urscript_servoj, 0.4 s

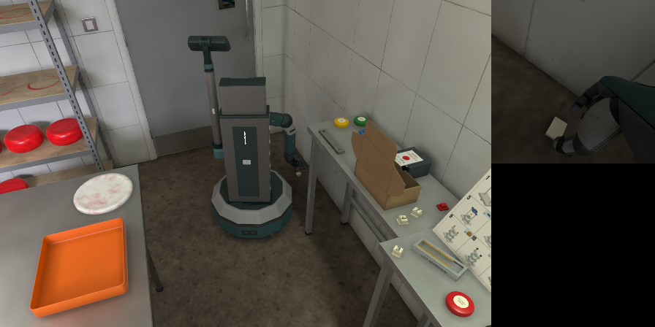R joints 48 109 68 -37 21, 409 -343 64, 21 10 -97, 43 -90 0, 30, tips 15 15 124, 15 78 125, 6 44 74. Torso joints 279. Base. Camera -1762 -193 1896, 77 10 -63, 8 -100 -6
servoj([0.8299, 1.9068, 1.1902, -0.6394, 0.3723])
rq_move(174)
set_thumb([0.015, 0.015, 0.124])
set_index([0.015, 0.078, 0.125])
set_middle([0.006, 0.044, 0.074])
set_torso([0.279])
set_base([0.000, 0.000, 0.0000])

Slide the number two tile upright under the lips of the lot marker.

servoj([0.8297, 1.8960, 1.2052, -0.6439, 0.3725])
set_index([0.016, 0.078, 0.125])
set_torso([0.252])
